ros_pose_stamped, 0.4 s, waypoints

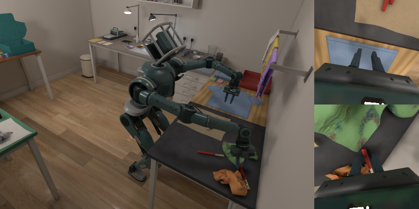R 702 -212 783, 29 -24 -93, 89 43 17, 30. L 499 285 864, 0 0 -100, -100 1 0, 30. Base. Camera 576 -1010 1592, -39 73 -57, 86 50 6
right_pose: {position: {x: 0.7017, y: -0.2122, z: 0.7829}, orientation: {x: 0.534, y: 0.823, z: -0.022, w: 0.190}}
right_gripper: {position: 0.0300}
left_pose: {position: {x: 0.4991, y: 0.2853, z: 0.8638}, orientation: {x: -0.703, y: 0.712, z: 0.000, w: 0.002}}
left_gripper: {position: 0.0296}
base: {forward: 0.0000, left: 0.0000, turn_left: 0.000}

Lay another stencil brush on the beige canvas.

right_pose: {position: {x: 0.7015, y: -0.2121, z: 0.7759}, orientation: {x: 0.534, y: 0.824, z: -0.022, w: 0.190}}
left_pose: {position: {x: 0.4991, y: 0.2853, z: 0.8638}, orientation: {x: -0.703, y: 0.712, z: 0.000, w: 0.001}}
base: {forward: 0.0002, left: 0.0000, turn_left: 0.000}
